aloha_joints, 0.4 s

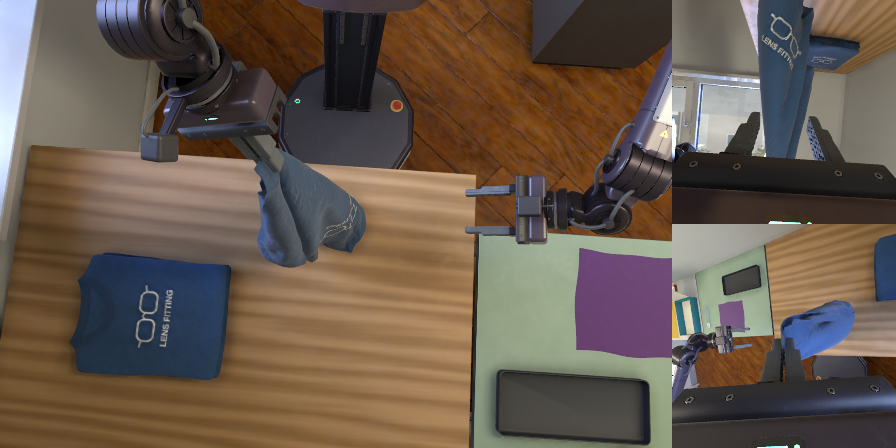R joints 156 39 -115 98 -66 46 -12, 490 -102 1500, 33 39 -86, -3 -90 -43, 3. L joints 101 74 -115 97 -34 58 46, 484 218 1200, 0 -91 -41, 100 0 0, 55. Torso joints 908. Base. Camera 644 -22 2074, -14 0 -99, -5 100 1
[1.759, 1.289, -2.010, 1.685, -0.591, 1.021, 0.806, 0.50, 2.723, 0.681, -2.008, 1.707, -1.147, 0.800, -0.214, 0.02, 0.908, 0.000, 0.000, 0.000]

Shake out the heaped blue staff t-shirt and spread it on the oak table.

[1.687, 1.289, -2.003, 1.666, -0.504, 1.052, 0.814, 0.50, 2.743, 0.685, -1.967, 1.684, -1.167, 0.794, -0.471, 0.00, 0.908, 0.000, 0.000, 0.000]
